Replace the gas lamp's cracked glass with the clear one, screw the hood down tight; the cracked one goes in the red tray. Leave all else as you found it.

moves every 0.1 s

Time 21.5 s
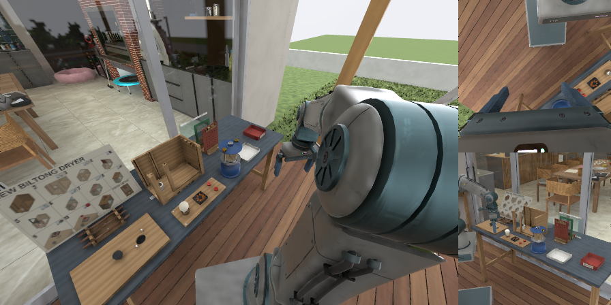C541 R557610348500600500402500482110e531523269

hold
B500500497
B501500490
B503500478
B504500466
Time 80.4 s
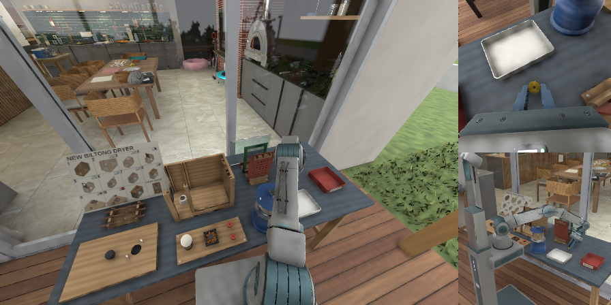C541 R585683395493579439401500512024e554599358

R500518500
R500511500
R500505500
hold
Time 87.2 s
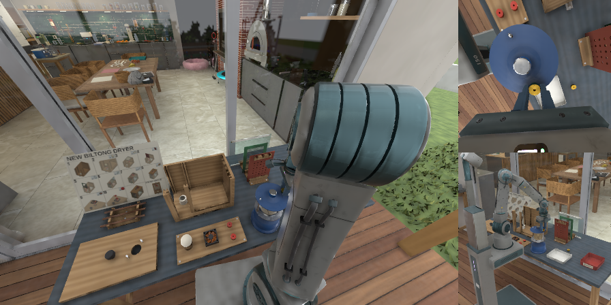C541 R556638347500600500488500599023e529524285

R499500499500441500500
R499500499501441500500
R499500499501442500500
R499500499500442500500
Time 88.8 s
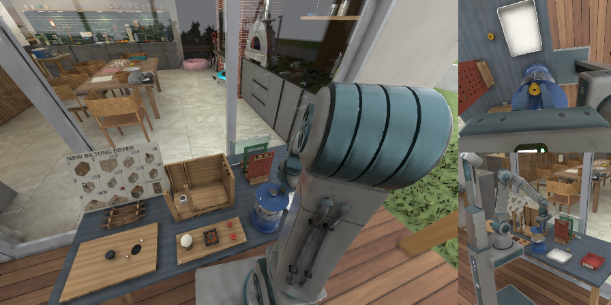C541 R556638347500600500528500404023e532524284

R501500500500443500500
R500500500500453500500
R500500500500465500513
R500500500500481500500
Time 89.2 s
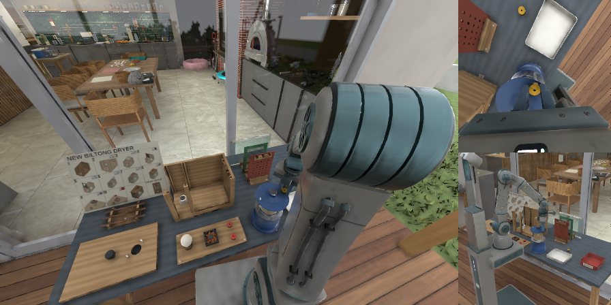C541 R556638347500600500581500442034e532524284

hold
hold
R500500500500504500500
R500500500500523500500
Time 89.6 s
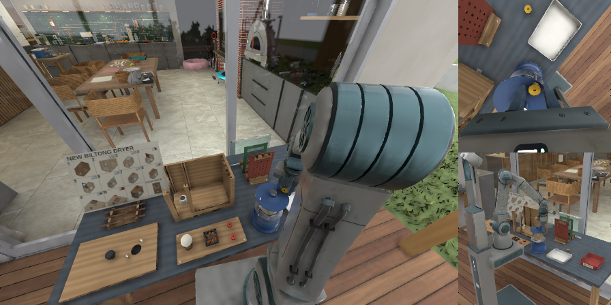C541 R556638347500600500584500445036e532524283

R500500500500544500500
R500500500500556500500
R500500500500558500500
R500500500500559500500
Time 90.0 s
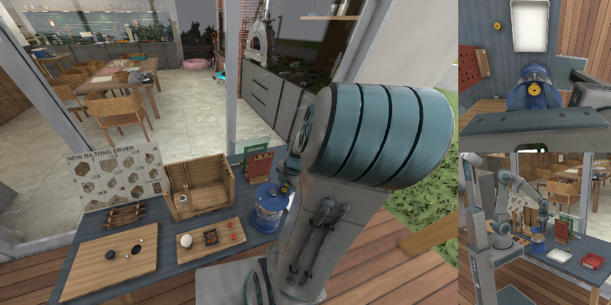C541 R556638347500600500529500404036e532524283

R500500500500559500500
R500500500500559500500
R500500500500559500500
R500500500500559500500e495500502
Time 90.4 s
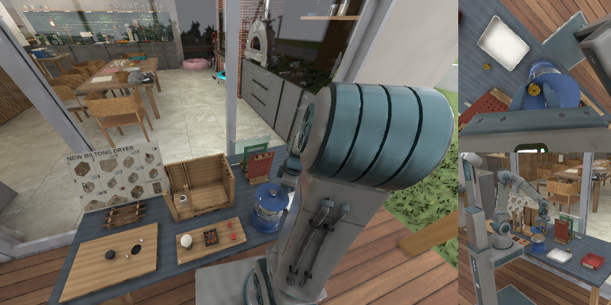C541 R556638347500600500449500414036e532524283

R501499500500559500500
R500499501500558500500
R501500500500559500500
R500501500500559501500
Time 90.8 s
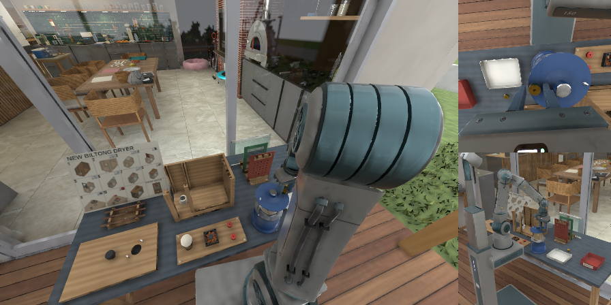C541 R556638347500600500402500479036e530524284

R499500500500559501500
R500500500500558500500
R500500500500558500500
R500500500500559500500
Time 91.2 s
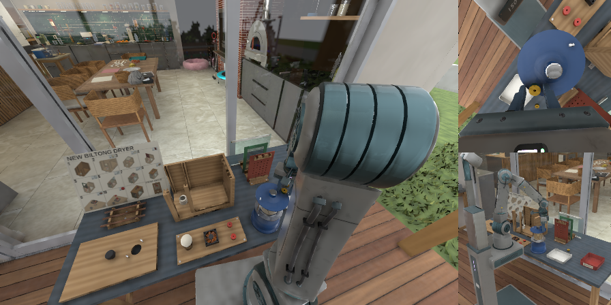C541 R556638347500600500418500558036e530524284

R500500500500559501500
R500500500500559501500
R500500500500559500500
R500499500500559500500
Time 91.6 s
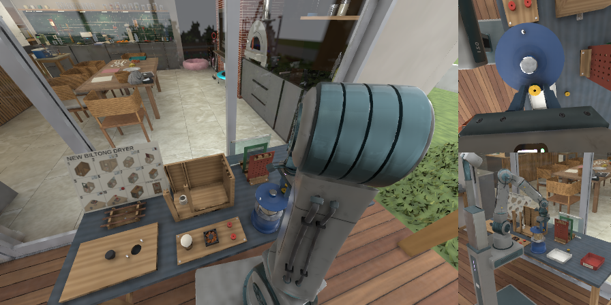C541 R556638347500600500488500599036e529524284

R500500500500559500500
R500500500500559500500
R500500500500559500500
R500499500500558500500
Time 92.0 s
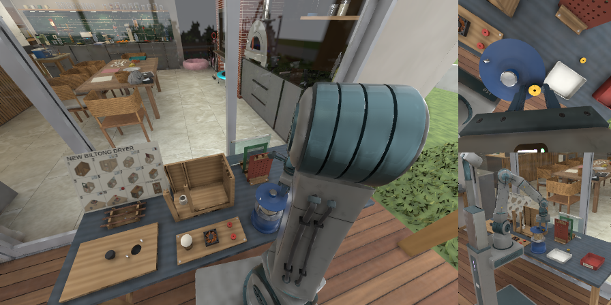C541 R556638347500600500565500576036e529524285

R500500500500558500500
R500500500500559500500
R500500500501557500500
R500500500501547500500
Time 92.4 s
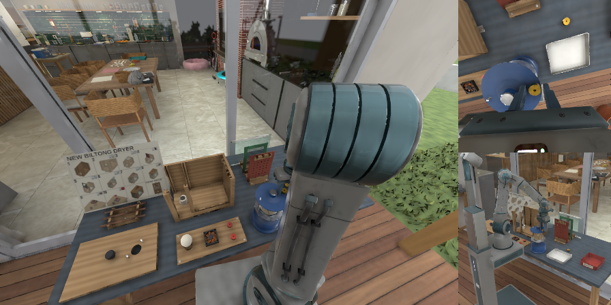C541 R556638347500600500600500504036e528524285

R500500500500535500500
R500500500500519500500
R500500500500507500500
hold
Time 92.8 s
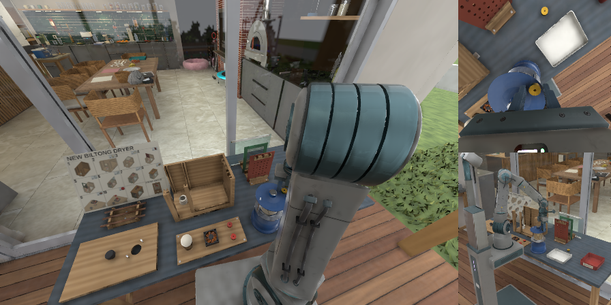C541 R556638347500600500596500472036e528524285

hold
Re496501502
R501500500500500500465
hold
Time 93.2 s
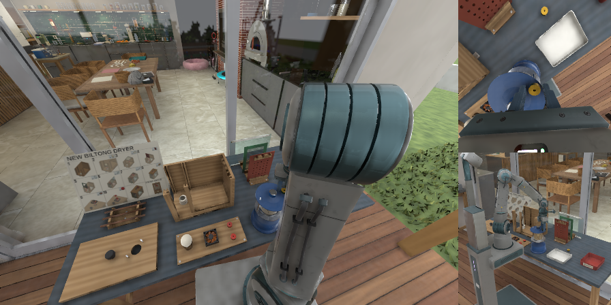C541 R556638347500600500596500472036e527524285

hold
hold
R500500500500496500500
R500500500500477500500
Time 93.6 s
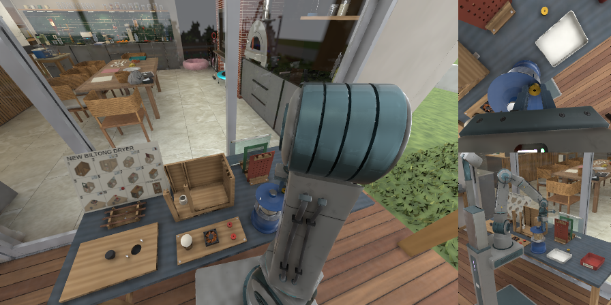C541 R556638347500600500596500474024e527524285

R500500500500456500500
R500500500500444500500
R500500500500441500500
R500500500500441500500
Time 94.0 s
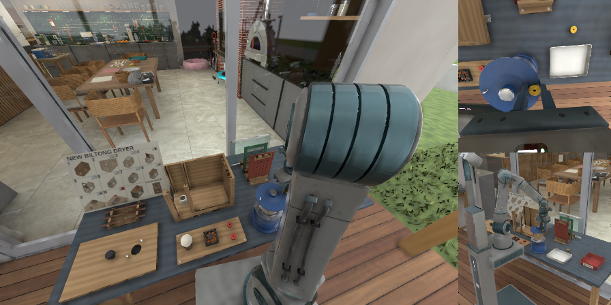C541 R556638347500600500591500542024e528524285

R500500500500441500500
R500500500500441500500
R500500500500441499500
R500500500500441499500
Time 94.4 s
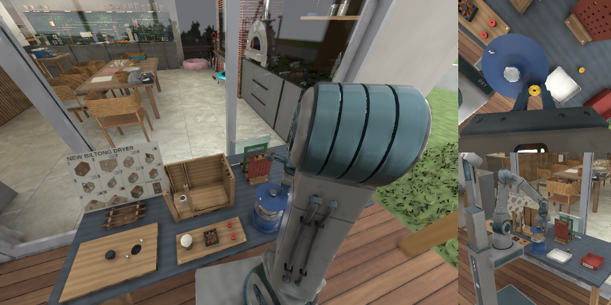C541 R556638347500600500530500595024e529524284

R500500500500441500500
R500500500500441500500
R500500500500441500500
R500500500500441500500
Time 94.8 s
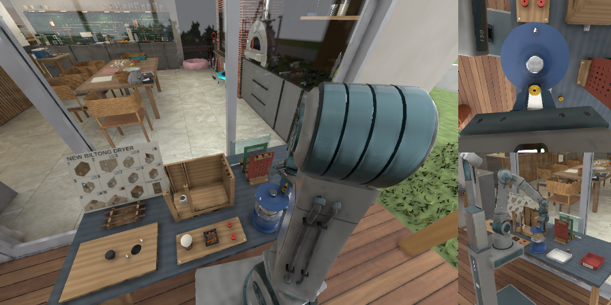C541 R556638347500600500450500587024e530524284

R500500500500441500500
R500500500500441500500
R500501500500441500500
R500501500500441500500
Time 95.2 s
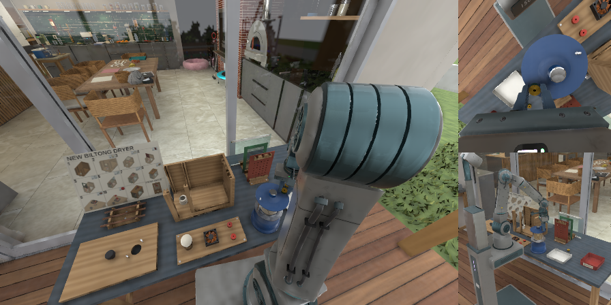C541 R556638347500600500402500521024e531524284

R500501500500441500500
R500501500500441500500
R500501500500441500500
R500501500501442500500
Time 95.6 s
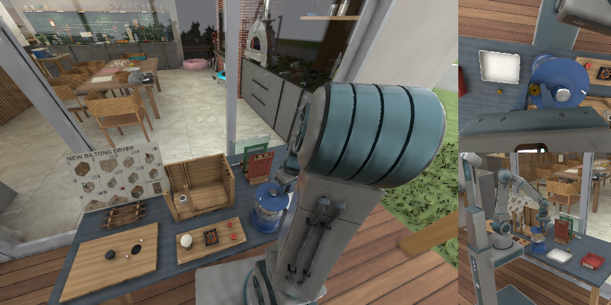C541 R556638347500600499418499442024e531524284

R500501500501442500500
R500501500500441500500
R500501500500441499500
R500501500500441499500
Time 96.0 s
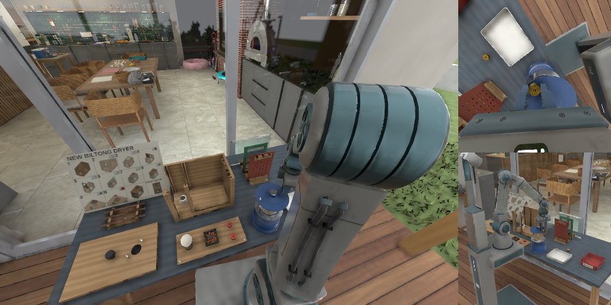C541 R556638347500600500487500401024e532524284

R500501500500441500500
R500501500500441500500
R500501500500443500500
R500501500500452500500
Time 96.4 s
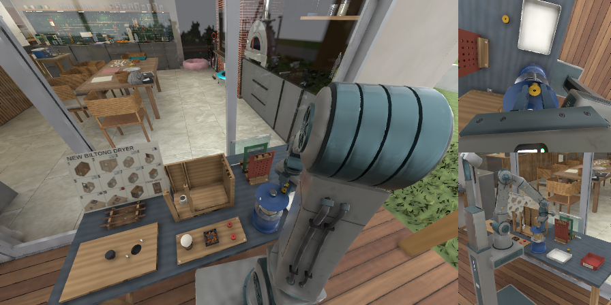C541 R556637347500600500564500423024e532524284

R500501500500465500511
R500501500500481500500
hold
hold
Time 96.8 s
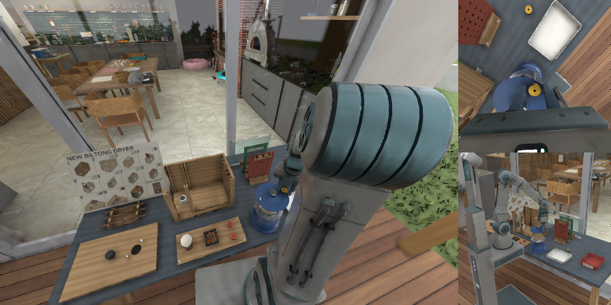C541 R556638347500600500585500448035e532524284

R500499500500504500500
R500499500500523500500
R500500500500544500500
R500500500500556500500
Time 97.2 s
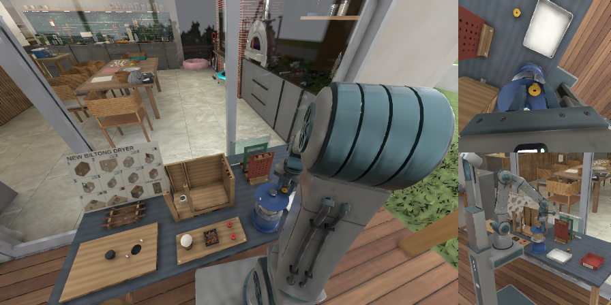C541 R556638347500600500566500424035e532524284

R500500500500558500500
R500500500500558500500
R500500500500559500500
R500500500500559500500
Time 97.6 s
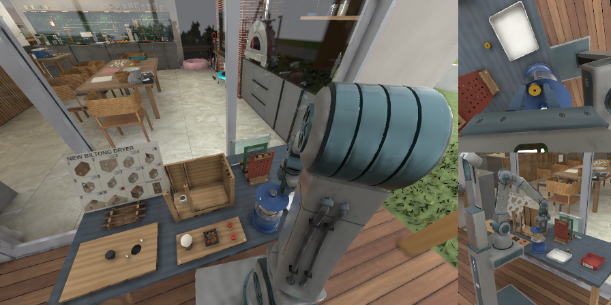C541 R556638347500600500489500401035e532524284

R500500500500559500500
R500500500500558500500
R500500500500558500500e496500502
R500500500500559500500
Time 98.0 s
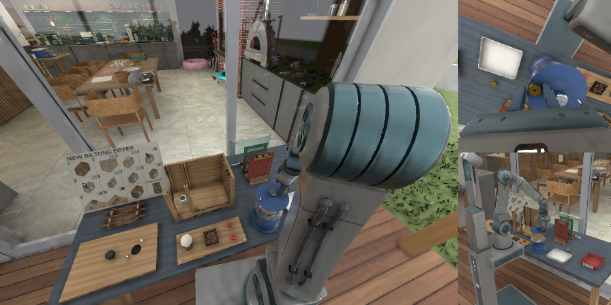C541 R557638347500600500420500440035e531524284

R500500500500559500500
R501500500500559500500
R500500500500558501500
R500500500500558501500
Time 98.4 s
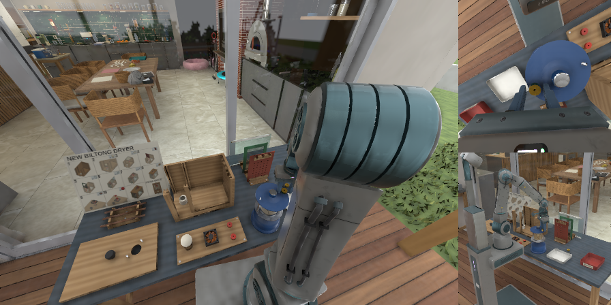C541 R556638347500600500402500519035e530524284

R500500500500558500500
R500500500500559500500
R500500500500559500500
R500500500500559500500
